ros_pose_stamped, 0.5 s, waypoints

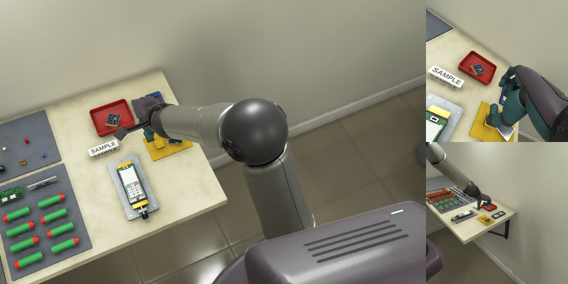R 585 60 71, 10 6 -99, 98 -19 9, 26, tips 17 19 106, 16 75 108, 7 44 74, -10 40 66, -22 39 59. Base. Camera -17 304 1089, 39 -31 -87, -58 -81 3
pose: {position: {x: 0.5846, y: 0.0604, z: 0.0706}, orientation: {x: 0.768, y: 0.637, z: 0.060, w: 0.008}}
gripper: {position: 0.0255}
thumb: {thumb_x: 0.0166, thumb_y: 0.0188, thumb_z: 0.1064}
index: {index_x: 0.0163, index_y: 0.0747, index_z: 0.1078}
middle: {middle_x: 0.0066, middle_y: 0.0440, middle_z: 0.0741}
ring: {ring_x: -0.0097, ring_y: 0.0404, ring_z: 0.0661}
little: {little_x: -0.0217, little_y: 0.0388, little_z: 0.0594}
base: {forward: 0.0000, left: 0.0000, turn_left: 0.000}

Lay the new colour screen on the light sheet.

pose: {position: {x: 0.5335, y: -0.0189, z: 0.0690}, orientation: {x: 0.870, y: 0.488, z: -0.023, w: 0.071}}
thumb: {thumb_x: 0.0161, thumb_y: 0.0188, thumb_z: 0.1064}
index: {index_x: 0.0168, index_y: 0.0753, index_z: 0.1077}
middle: {middle_x: 0.0066, middle_y: 0.0440, middle_z: 0.0742}
ring: {ring_x: -0.0097, ring_y: 0.0401, ring_z: 0.0654}
little: {little_x: -0.0214, little_y: 0.0389, little_z: 0.0586}
